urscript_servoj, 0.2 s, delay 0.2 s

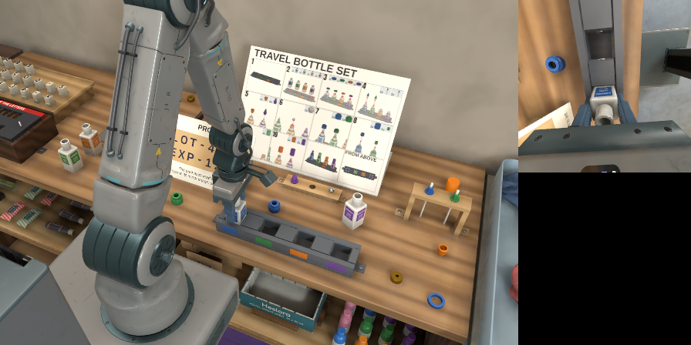R joints -2 24 -5 143 10 13 76, 366 -18 54, 1 0 -100, -100 -2 -1, 37. Torso joints 526. Base. Camera -251 -364 832, 66 31 -68, 42 -91 0
servoj([-0.0287, 0.4129, -0.0960, 2.4962, 0.1763, 0.2297, 1.3220])
rq_move(169)
set_torso([0.526])
set_base([0.000, 0.000, 0.0000])

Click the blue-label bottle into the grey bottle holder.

servoj([-0.0276, 0.4071, -0.0981, 2.4947, 0.1747, 0.2367, 1.3205])
rq_move(129)
set_torso([0.527])
